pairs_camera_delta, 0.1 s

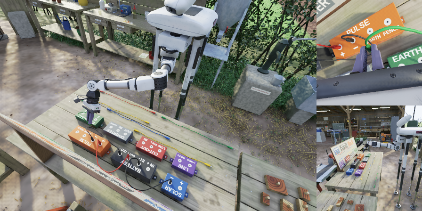R -416 95 866, -26 93 25, -80 -35 49, 11. Base. Camera 854, 9 -70 -71

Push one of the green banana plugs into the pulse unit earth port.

position x=-21 y=+29 z=-18 rotation rx=-2.9 ry=-12.9 rz=+1.7 grip=-11 | base forward=+0 left=+0 turn_left=+0.0
